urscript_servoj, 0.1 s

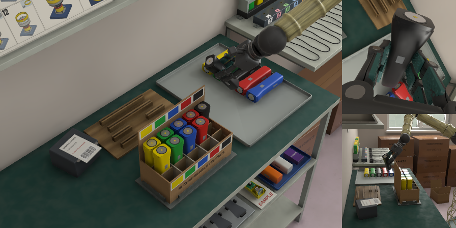R joints 139 54 29 116 -118 -50 56, 791 -399 996, 63 -17 -76, 12 -94 31, 39. Torso joints 603. Base. Camera 600 983 2108, 19 -70 -69, -97 -26 -1
servoj([2.4300, 0.9392, 0.5080, 2.0259, -2.0606, -0.8757, 0.9775])
rq_move(166)
set_torso([0.603])
set_base([0.000, 0.000, 0.0000])

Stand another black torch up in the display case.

servoj([2.3811, 0.9318, 0.5949, 2.1570, -2.3151, -1.0283, 1.3779])
rq_move(179)
set_torso([0.604])
set_base([0.000, 0.000, -0.0003])
